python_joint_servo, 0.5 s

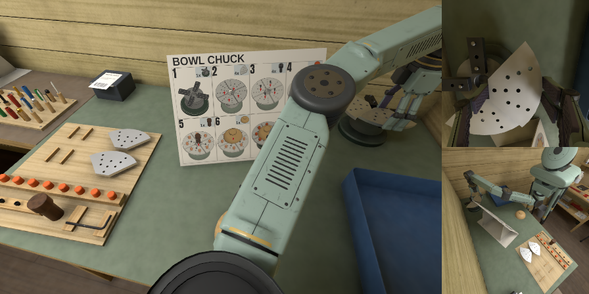R joints 27 108 89 43 78 103 34, 657 -507 971, 0 0 -100, -96 28 0, 84. Torso joints 599. Base. Head -4 47. Camera 235 -5 1328, 68 -4 -73, -6 -100 0
arm.servo_j([0.471, 1.879, 1.556, 0.759, 1.369, 1.805, 0.601])
arm.gripper.move(0.084)
torso.move(0.599)
base.move(0.000, 0.000, 0.000)
head.move(-0.064, 0.825)

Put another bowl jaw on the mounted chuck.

arm.servo_j([0.455, 1.867, 1.555, 0.794, 1.369, 1.787, 0.577])
arm.gripper.move(0.074)
